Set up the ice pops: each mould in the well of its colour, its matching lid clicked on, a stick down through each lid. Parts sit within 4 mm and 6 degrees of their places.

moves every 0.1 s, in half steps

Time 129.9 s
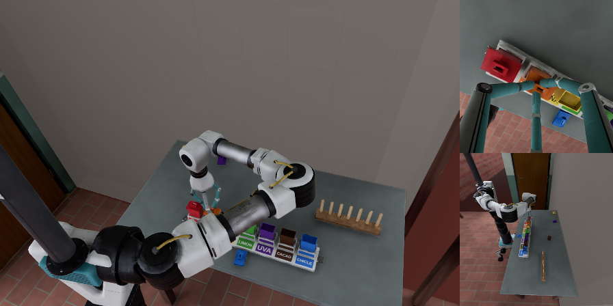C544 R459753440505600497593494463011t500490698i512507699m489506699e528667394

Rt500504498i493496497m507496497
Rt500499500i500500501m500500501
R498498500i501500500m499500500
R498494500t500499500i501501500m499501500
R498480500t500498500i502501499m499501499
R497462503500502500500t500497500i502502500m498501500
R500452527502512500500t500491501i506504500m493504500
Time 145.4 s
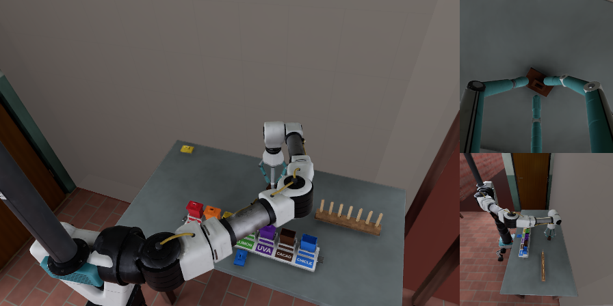C544 R524771482500600500579500439031t500478700i519511699m481511699e528680394

R498524500
R496516499
hold
hold
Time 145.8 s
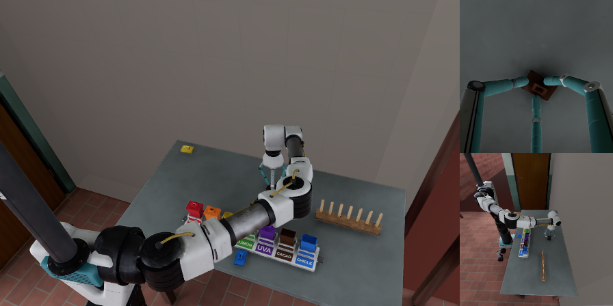C544 R524774482500600500579500439031t500478700i519511699m481511699e527682395

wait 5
R499496496
hold
hold
hold
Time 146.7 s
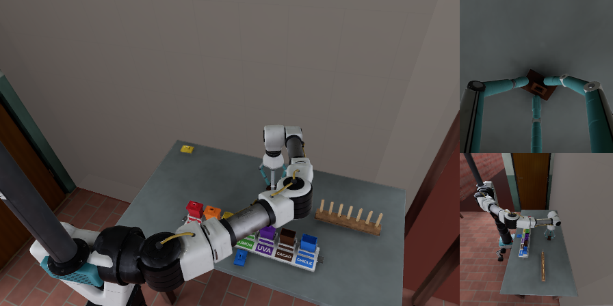C544 R524774482500600500579500439031t500478700i519511699m481511699e527682395

hold
Rt500506500i496498500m504497500
Rt500511500i491495500m509494500
Rt500504499i495497499m505497499
Rt500501500i499500500m501500500
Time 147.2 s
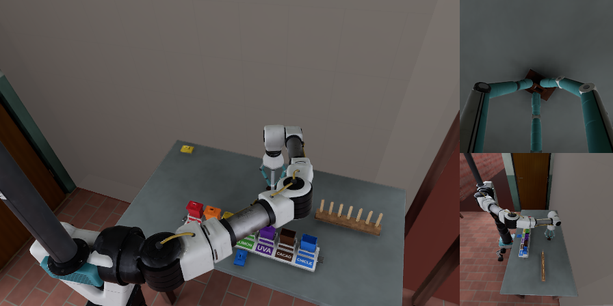C544 R524774482500600500579500439017t500485699i513507699m487507699e527682395

Rt500502500i499500500m501499500
Rt500508498i492496498m508496498
Rt500512496i487492495m514492495
Rt500512496i485491494m515491494
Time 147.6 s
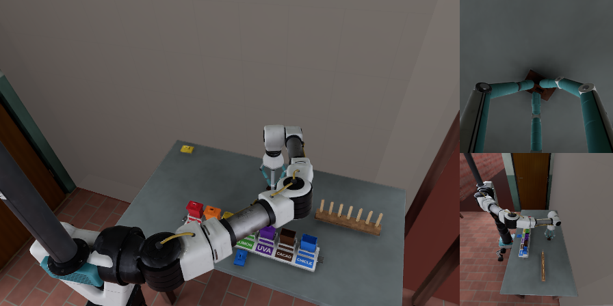C544 R524774482500600500579500439012t500489698i511506699m489506699e527682395

R497488497
R497472493500498500500t500509497
R498454479500496500500t500509497m515492494
R502438453500492500500
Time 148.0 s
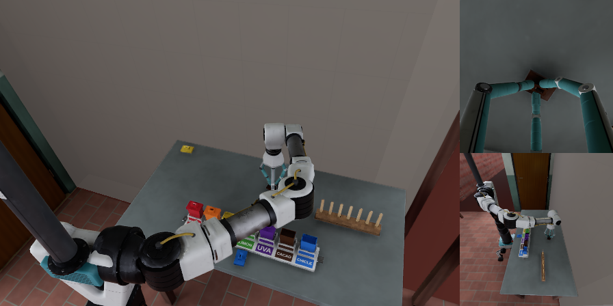C544 R524770481500600500580500440011t500490698i511506699m489506699e528680393

R504432425500490500500
R507430399500488500500
R506434385500488500500e544470389
R506438377500488500500
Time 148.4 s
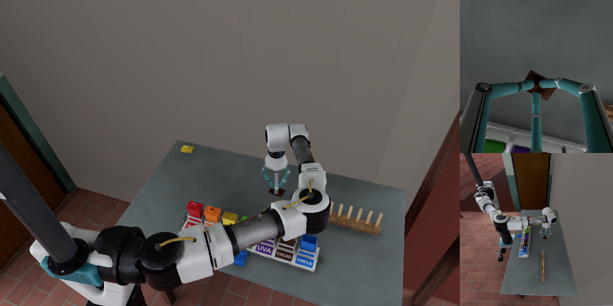C544 R525760465500600501584500445011t500490698i511506699m489506699e535676379

R506442375500488502500
R507446373498488502500
R507450373498488502500i485493494
R507452371498488500500
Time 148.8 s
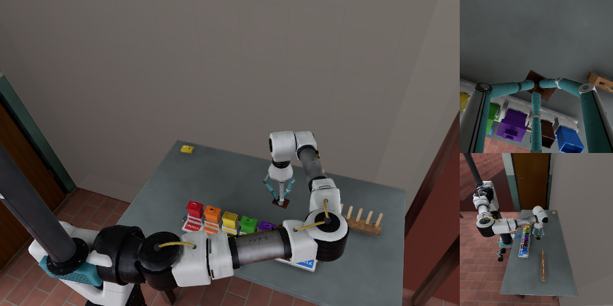C544 R527751445500600501587500451011t500490698i511506699m489506699e540672359

R505458370498488500500
R506462368498490500500
R506470375498488502500
R506480385498488502500e488508383
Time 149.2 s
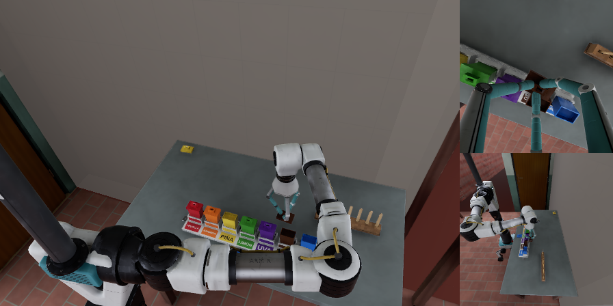C544 R528746424500600501590500457011t500490698i511507699m489506699e541672338

R504492405498488502500e486510403
R501506429498488500500e487510428
R499510455e491506455
R499510477500494500500e495502476
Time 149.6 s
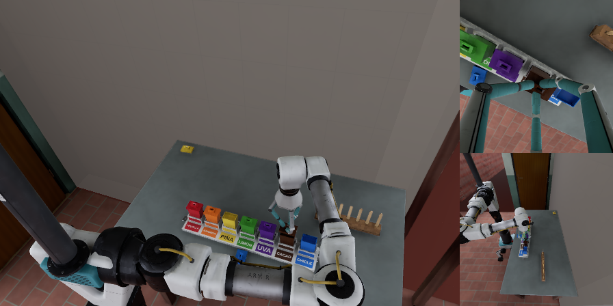C544 R529747412500600500593500462011t500490698i511507699m489506699e539673324

Re498502489
hold
hold
hold
R496506501498500498500
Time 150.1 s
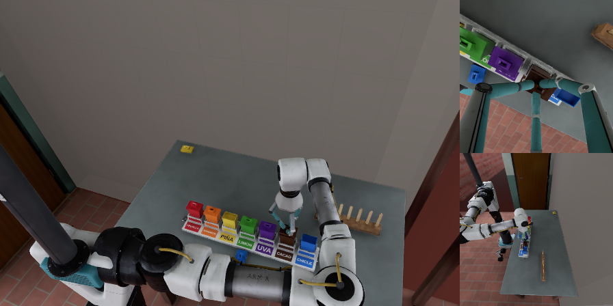C544 R529747412500600500593500463011t500490698i511507699m489506699e538673323

R493516503497502495500
R493524503
R495524503
R496522499m516493494
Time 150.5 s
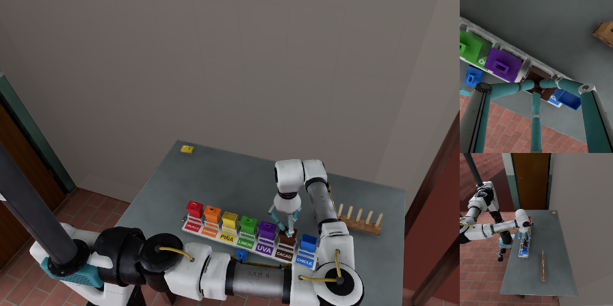C544 R529751413502600499593498462011t500490698i511507699m489506699e539674325

R498520500500500498500
R498522498
R498524498
R498528498
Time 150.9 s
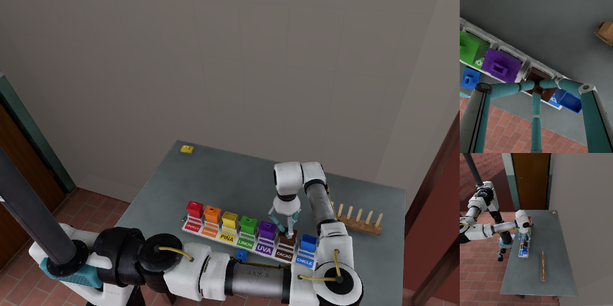C544 R529753413503600499593497462010t500491698i511507698m489507698e539674326

R498530498
R500530498t500509497i486492495m514492495
R500524498
R500506498
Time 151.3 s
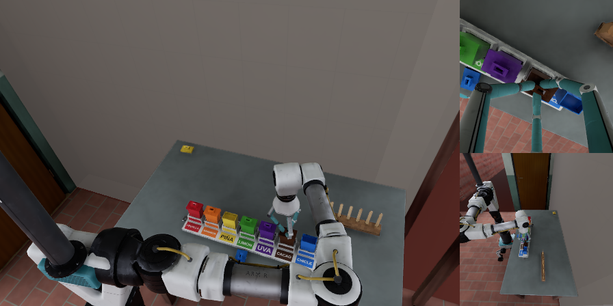C544 R528754413503600500593497462010t500491697i511507698m489507697e539674326

R501486496
R501466496
R498452498
R496454499
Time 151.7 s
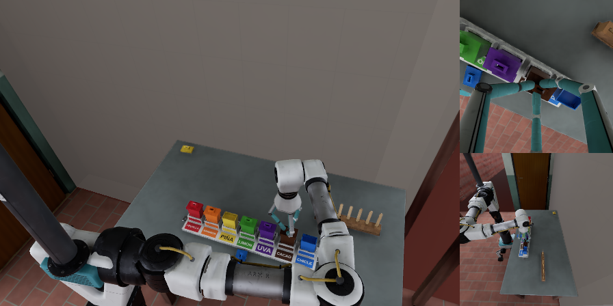C544 R529749412502600499593497462011t500491698i511506698m489507698e539673325

R494470499
hold
hold
hold
hold
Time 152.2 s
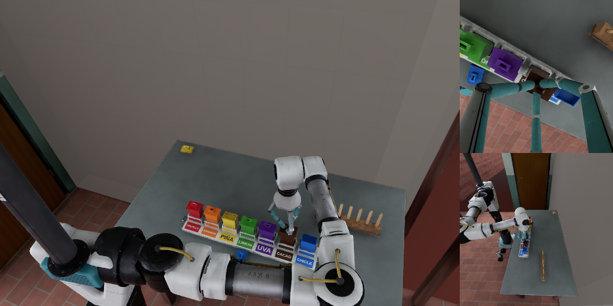C544 R529747412503600499593497462011t500491698i511506698m489507698e539673325

R496514499498500498500
R496530499
R494536499
R496528499498502498500
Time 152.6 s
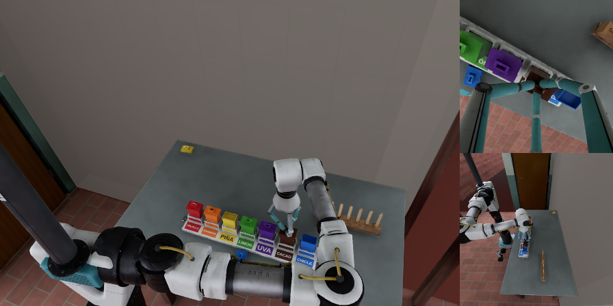C544 R529751413503600498593496463011t500491698i511506698m489507698e539673326

R496516499
hold
hold
hold
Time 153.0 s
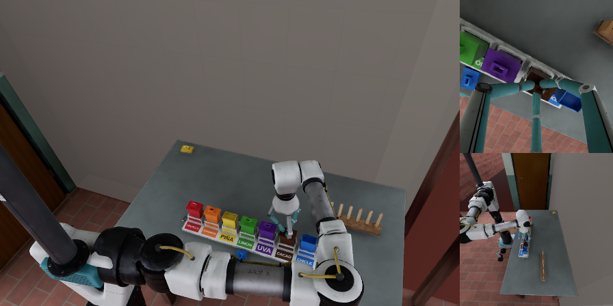C544 R529753412504600498592495462011t500491698i511507698m489507699e539673327

R498498498t500504499i493496498m507496498
Rt500500501i500500501m500500501
R498496498t500499500i501500500m499500500
R498494500t500499499i501501499m499501499
R498484500t500498499i501501499m499501499
R496472499t500497500i502501500m498501500
R496456499t500497500i503502500m497502500
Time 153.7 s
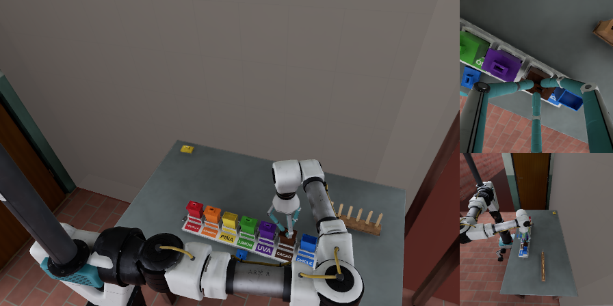C544 R529752412504600497592495462017t500487698i513508698m486508698e539673327

R496444499t500496500
R498436498t500495501i502501500m498501500
R498434498i502501501m499501501
R497450497t500497501m499501501
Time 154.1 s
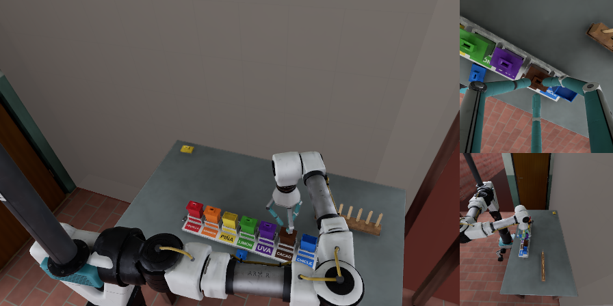C544 R529742412504600498592495462025t500482699i516510699m483510699e539673326

Rt500498501
hold
hold
hold
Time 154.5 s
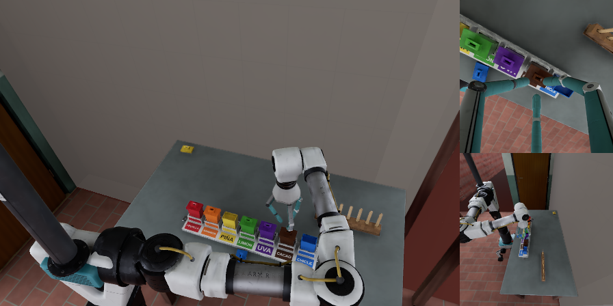C544 R529739412504600498592495462028t500480699i517510699m483510699e539673326

B501500505
B504500518
B509500536
B513499552
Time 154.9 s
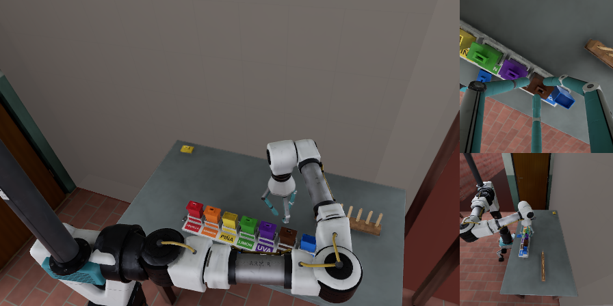C544 R524739423504600498595495468028t500480699i517510699m483510699e541673335

B515499561
B516499563
B514500557
B511499544
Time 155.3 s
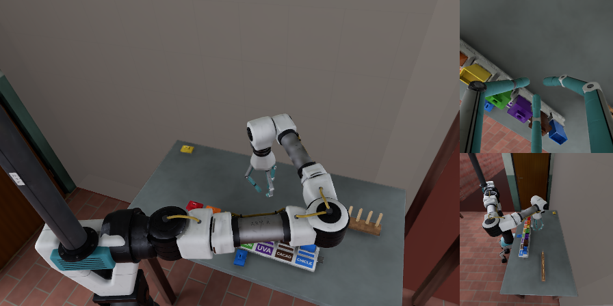C544 R512739451504600498599495485028t500480699i517510699m483510699e542673367

B506500526
hold
hold
hold
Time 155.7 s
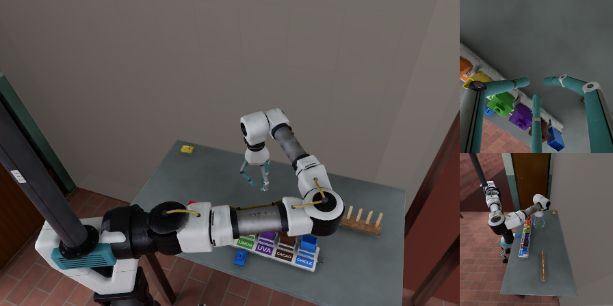C544 R509739455505600499599495488028t500480699i517510699m483510699e542672375

hold
hold
R489488508500494500500t500498500i502501500m498501500
R476478519501488498500
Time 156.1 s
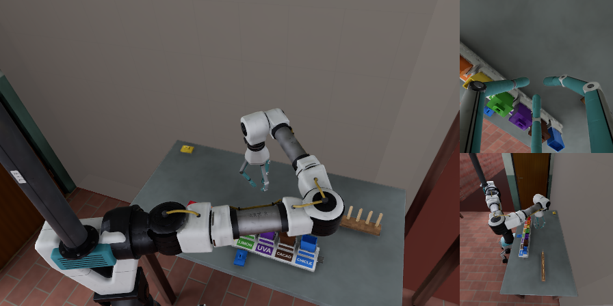C544 R508739455505600499599495489030t500478700i518511699m482511699e542673375

R454478546501482498500
R435486570502478496500
R418498588501476498500
R408508599504476497500
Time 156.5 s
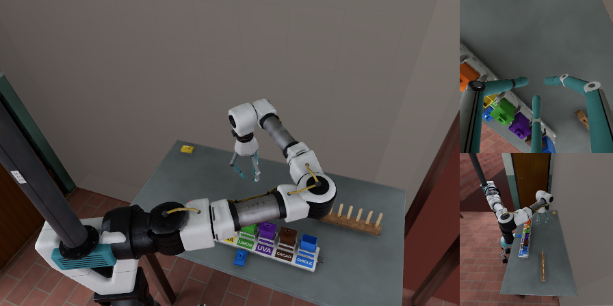C544 R499737467506600500600494501032t500478700i519511699m481511699e540672388

R402514602503476499500
R401518604504476497500
R401520604503476499500e446504623
R403522605504476497500e439504617
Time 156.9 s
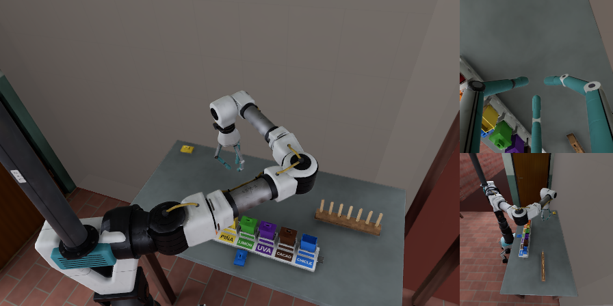C544 R483740484507600501599493514032t500478700i519511699m481511699e532674410

R404524603503476499500e437504609
R404526603505476498500
R404528603505476498500
R404526603505476498500
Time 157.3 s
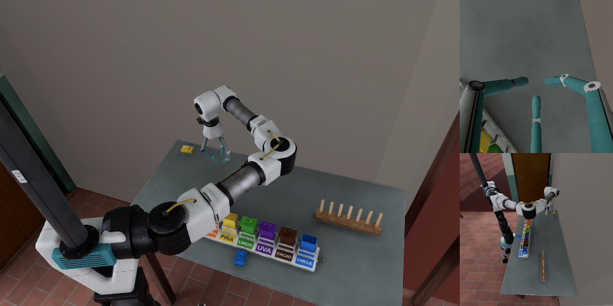C544 R468745502507600504596492527032t500478700i519511699m481511699e521674429

R403528601504476500500
R405532602503476499500
R405534602504476500500
R405534602505476498500
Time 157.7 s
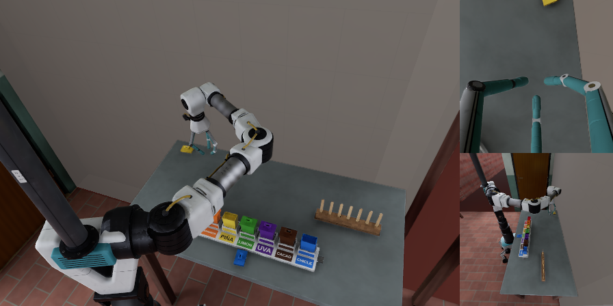C544 R452750519507600506591491540032t500478700i519511699m481511699e505677444

R405536602505476498500
R407538601505476498500
R407540601504476500500
R408542599504476500500
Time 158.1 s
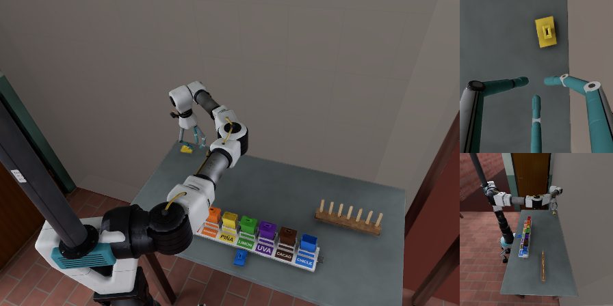C544 R437757536506599508585490552032t500478700i519511699m481511699e486680456

R415542591504476500500
R426544579505476498500
R445542559505476498500
R462536539505476498500
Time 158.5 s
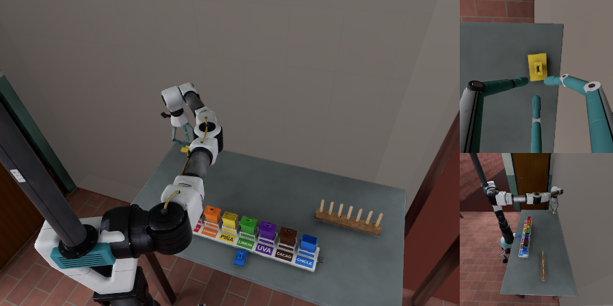C544 R426765549506599510577489563032t500478700i519511699m481511699e465683462

R478522520
R489510508504490500500
hold
hold
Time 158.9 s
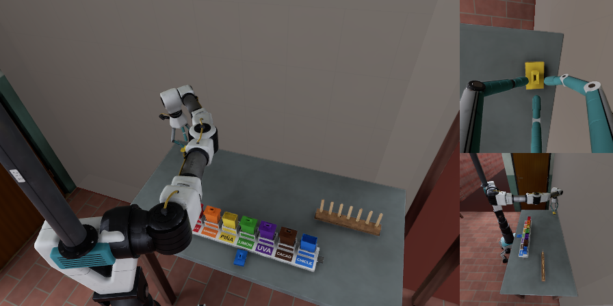C544 R424767552505599512573488567032t500478700i519511699m481511699e460685463

hold
R498510499e483502498
R497524501
R496532500
